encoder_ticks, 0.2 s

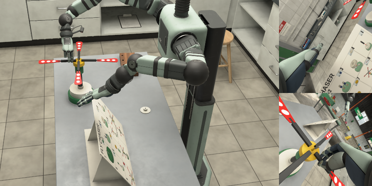R joints 115 13 -3 65 -52 -43 -65, 571 -167 252, 5 3 -100, 0 100 3, 7, tips 13 27 105, 21 48 106, 5 47 105, -9 36 47. L joints 152 69 32 121 50 2 -59, 470 313 320, 1 0 -100, -96 27 0, 25, tips 47 -87 62, 23 -120 82, 3 -129 85, -15 -122 82. Torso joints 809. Base. Camera 588 1469 1292, -19 -77 -61, -98 21 4
3357,2197,2011,2791,1453,1563,1306,7,13,27,105,21,48,106,5,47,105,-9,36,47,3780,2837,2412,3421,2616,2071,1376,25,47,-87,62,23,-120,82,3,-129,85,-15,-122,82,809,0,0,2048

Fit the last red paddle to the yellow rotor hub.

3352,2197,2014,2780,1447,1552,1301,0,14,42,100,19,40,103,5,40,103,-9,36,47,3780,2837,2412,3421,2616,2071,1376,25,47,-87,62,23,-120,82,3,-129,85,-15,-121,82,809,0,0,2048
